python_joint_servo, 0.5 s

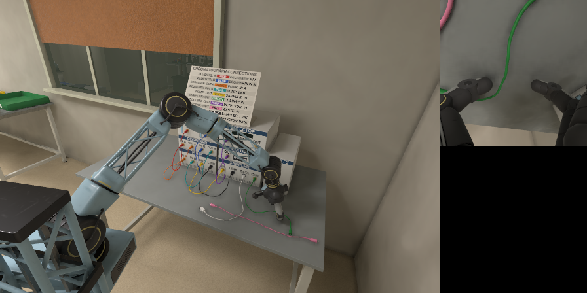R joints 25 52 -47 92 59 44 -112, 527 -659 19, 19 -21 -96, 95 29 12, 64, tips 0 -47 163, 30 125 157, 0 40 167, -30 125 156. Torso joints 395. Base. Camera -340 -492 774, 88 13 -45, 16 -99 4
arm.servo_j([0.435, 0.914, -0.820, 1.600, 1.025, 0.767, -1.952])
arm.gripper.move(0.064)
arm.move_thumb(0.000, -0.047, 0.163)
arm.move_index(0.030, 0.125, 0.157)
arm.move_middle(0.000, 0.040, 0.167)
arm.move_ring(-0.030, 0.125, 0.156)
torso.move(0.395)
base.move(0.000, 0.000, 0.000)

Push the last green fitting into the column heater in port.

arm.servo_j([0.427, 0.876, -0.839, 1.591, 0.984, 0.801, -1.920])
arm.gripper.move(0.058)
arm.move_thumb(0.000, -0.042, 0.165)
arm.move_ring(-0.030, 0.126, 0.156)
